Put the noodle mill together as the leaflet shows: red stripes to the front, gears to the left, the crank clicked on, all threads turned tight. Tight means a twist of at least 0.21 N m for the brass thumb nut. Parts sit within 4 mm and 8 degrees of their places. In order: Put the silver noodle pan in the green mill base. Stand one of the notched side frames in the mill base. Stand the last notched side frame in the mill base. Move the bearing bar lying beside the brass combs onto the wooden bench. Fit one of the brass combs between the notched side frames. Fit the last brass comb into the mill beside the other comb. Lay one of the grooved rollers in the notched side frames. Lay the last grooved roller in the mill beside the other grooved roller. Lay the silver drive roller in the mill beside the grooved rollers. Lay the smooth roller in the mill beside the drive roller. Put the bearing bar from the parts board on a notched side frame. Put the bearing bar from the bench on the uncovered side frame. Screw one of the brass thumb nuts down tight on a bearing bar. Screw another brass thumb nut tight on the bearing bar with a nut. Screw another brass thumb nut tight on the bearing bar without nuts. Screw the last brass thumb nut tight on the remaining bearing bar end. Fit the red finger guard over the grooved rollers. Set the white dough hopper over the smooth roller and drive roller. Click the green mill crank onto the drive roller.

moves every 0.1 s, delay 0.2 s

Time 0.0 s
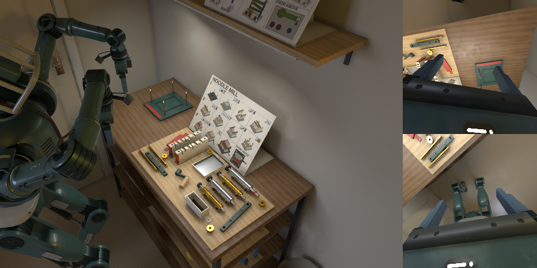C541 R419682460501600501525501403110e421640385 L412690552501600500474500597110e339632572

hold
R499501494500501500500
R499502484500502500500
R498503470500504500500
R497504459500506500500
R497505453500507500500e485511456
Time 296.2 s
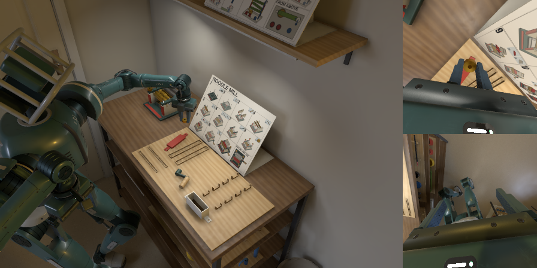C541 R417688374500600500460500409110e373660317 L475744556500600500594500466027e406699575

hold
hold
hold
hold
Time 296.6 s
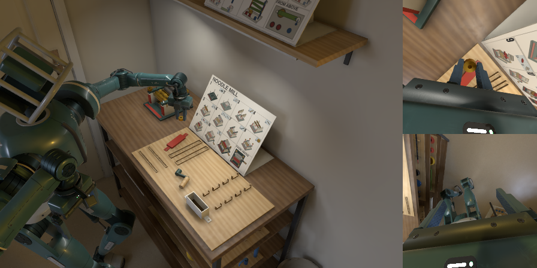C541 R418688375500600500461500408110e375660318 L472744558499600500595501468027e400699577

hold
L498492502500499500500
L495484506500496500500
L491484511500484500500
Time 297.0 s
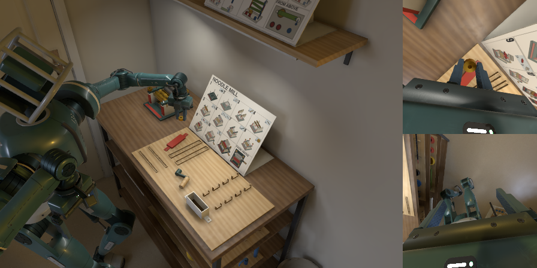C541 R418688375500600500461500408110e375660318 L472742559499600500595501468027e400699577

L486490517500471500500
L483493521500465500500
L481492522500465501500e480428507
L481490522500465501500e482426500
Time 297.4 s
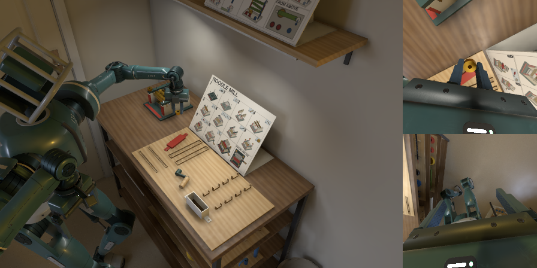C541 R418688375500600500461500408110e375660318 L467738564500600500600500498027e395691580

L481489523500464500500e483444495
L481489524500464499500
L481490524500465500500
L481488524500464500500
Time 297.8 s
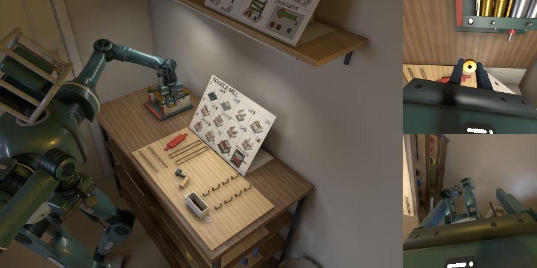C541 R418688375500600500461500408110e375660318 L459734574499600500586500551027e387663581

L482489523500465500500
L483494521500468501500
L485501518500473501500
L491509511500484500500
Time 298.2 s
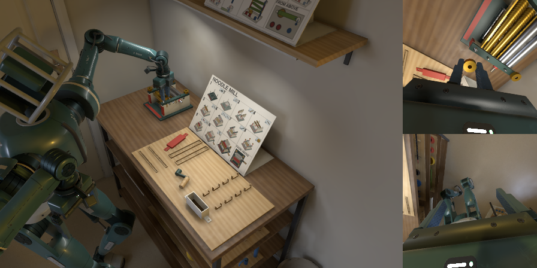C541 R417688375500600500461500408110e375660318 L450729585500600500548500588027e380651577

L497514504
L500511500
hold
hold
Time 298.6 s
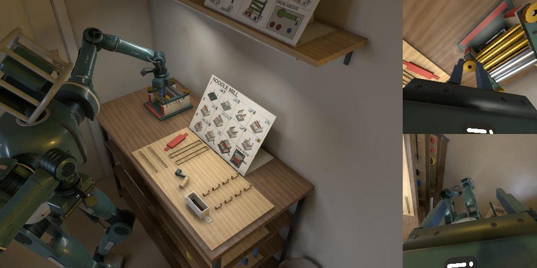C541 R418688375500600500461500408110e375660318 L447733589500600500529500596027e379649577

hold
hold
hold
L501500500
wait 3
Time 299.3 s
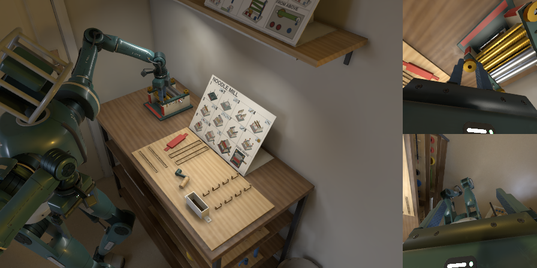C541 R418688375500600500461500408110e375660318 L447733588500600500529500596027e379649577

L500501499
L500503500501500500500
L500505501
L500505500
L500505500
L500505500
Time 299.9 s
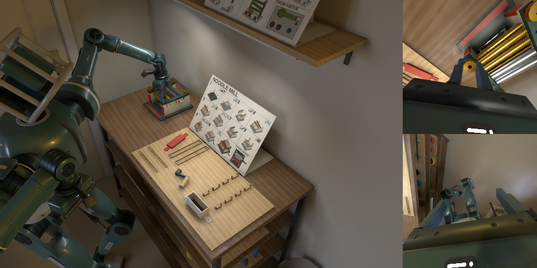C541 R418688375500600500461500408110e375660318 L447735589500600501529499596027e379650577

L500504500
hold
hold
L500501499500510500505
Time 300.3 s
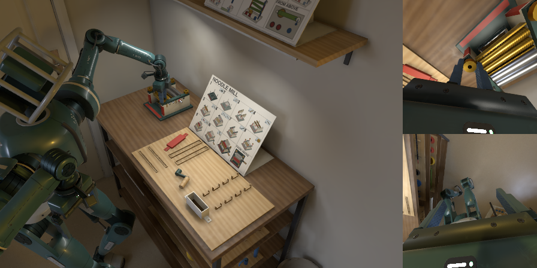C541 R418688375500600500461500408110e375660318 L447737589500600501529499596027e380650577

L500501499500529500500
L500501499500542500500
L500501499500546500500
L500501499499546500500
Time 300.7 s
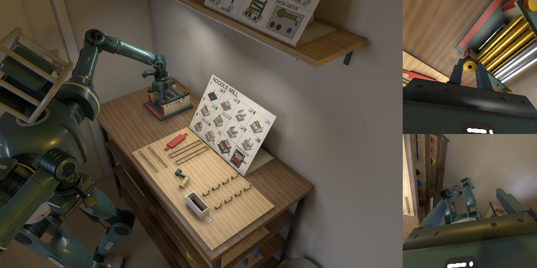C541 R418688375500600500461500408110e375660319 L447737589500600501548499588027e380651578

L500501499499546500500
L500501499500546500500
L500501499500546501500
L500501499500546501500
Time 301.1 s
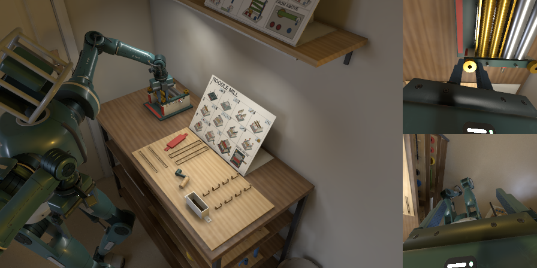C541 R418688375500600500461500408110e375660318 L447737589500600500593500537027e378654579

L500501500500546501500
L500501500499546500500
L500501500499546500500
L500501500500545500500
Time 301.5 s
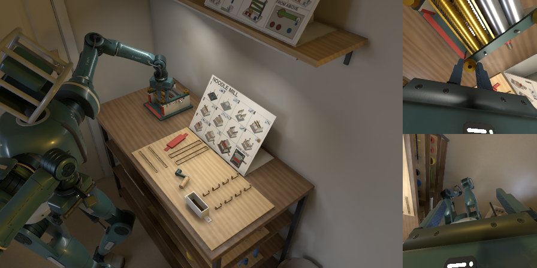C541 R418688375500600500461500408110e375660318 L447737589499600501595501468027e378656579

L500501500500546500500
L500501500500546501500
L500501500500545500500
L500501500500545500500
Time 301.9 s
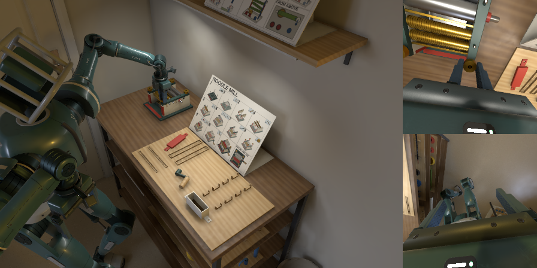C541 R418688375500600500461500408110e375660318 L447737589500600501552501415027e377657580

L500501500500546500500
L500501500500546500500
L500501500500546500500
L500501500500546501500
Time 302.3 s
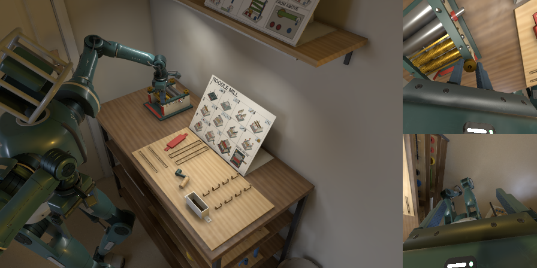C541 R418688375500600500461500408110e375660318 L447737589500600501485501401027e377658580

L500501500500545501500
L500501500500545500500
L500501500500545500500
L500501500499546500500
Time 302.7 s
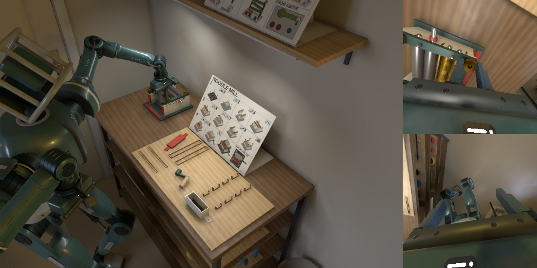C541 R418688375500600500461500408110e375660318 L447737589500600501425501434027e376660580

L500501500499546500500
L500501500500546501500
L500501500500545501500
L500501500500545500500
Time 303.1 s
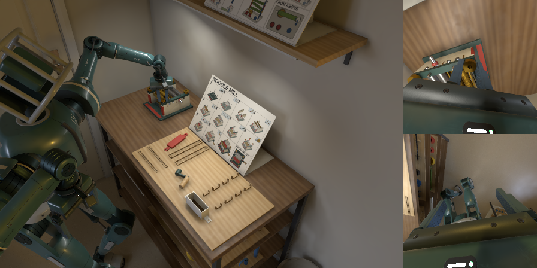C541 R418688375500600500461500408110e375660318 L447737589501600501400501498027e376660581

L500501500500546500500
L500501500500546500500
L500501500500539500500
L500501500500520500500
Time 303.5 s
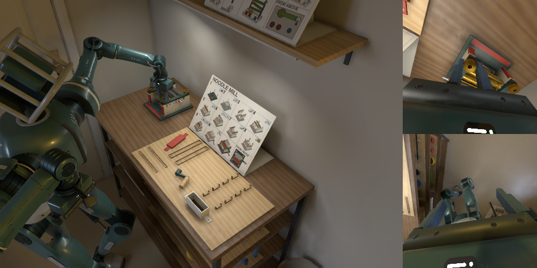C541 R418688375500600500461500408110e375660318 L447737589500600501422500562027e375661581

L501501500500506500500
hold
hold
L500501500500476500510
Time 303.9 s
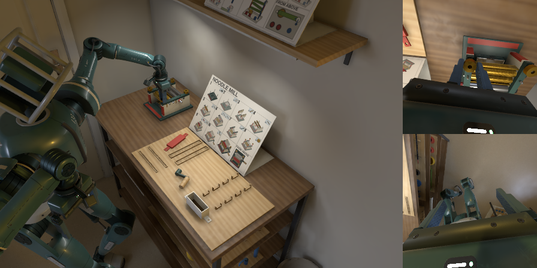C541 R417688375500600500461500408110e375660318 L447737589500600501449500586027e375662581

L500501500500453500508
L501500500500446500500
L501499501500446500500
L500499501500446500500
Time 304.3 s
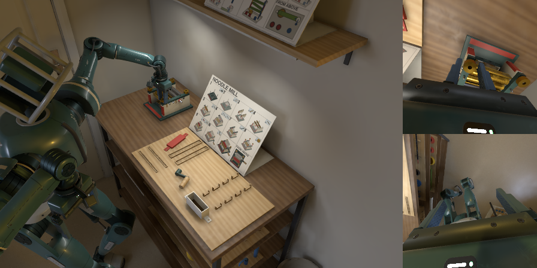C541 R418688375500600500461500408110e375660318 L447737588500600501417500555035e376661581

L500500500500445499500
L500500499500446499500e499499500
L500500500500447500500
L500500500500446500500
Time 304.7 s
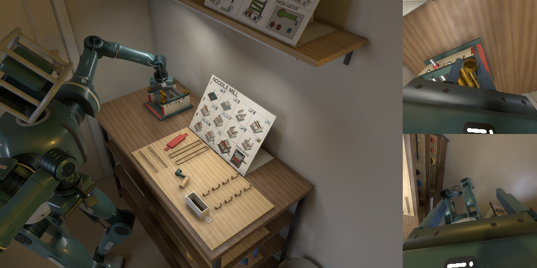C541 R418688375500600500461500408110e375660318 L447737589500600501401500486035e376659580

L500500500500446499500
L500500500500446499500
L500500500500446500500
L500500500500446500500
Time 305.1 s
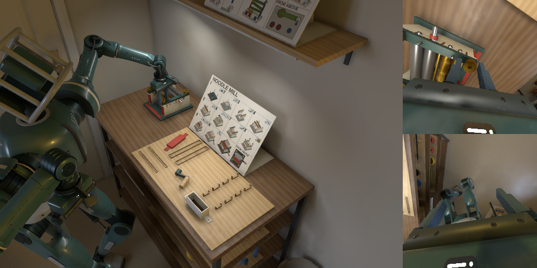C541 R418688375500600500461500408110e375660318 L447737589500600501443501418035e376658580

L500500500500446500500
L500500500500446499500
L500500500500446499500
L500500500499446500500
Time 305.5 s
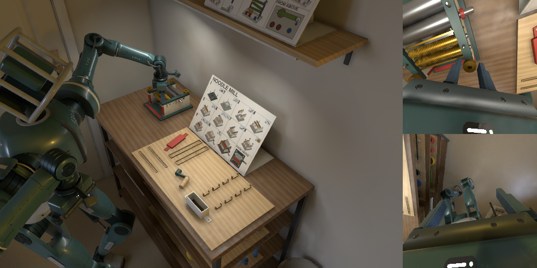C541 R418688375500600500461500408110e375660318 L447737589500600501521501402035e378656579

L500500500500446500500
L500500500500446500500e502496498
L499500500500446500500
L500500501500446500500
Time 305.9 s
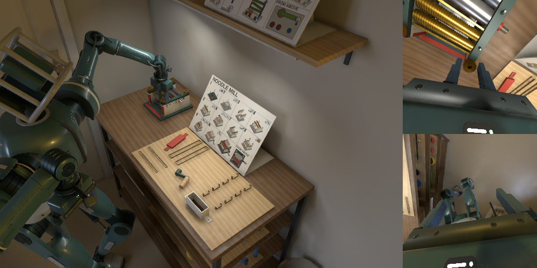C541 R418688375500600500461500408110e375660318 L447737589500600501586500450035e379653578

L500500500500446500500
L500500500500446500500
L500500499500446500500
L500500500500446499500
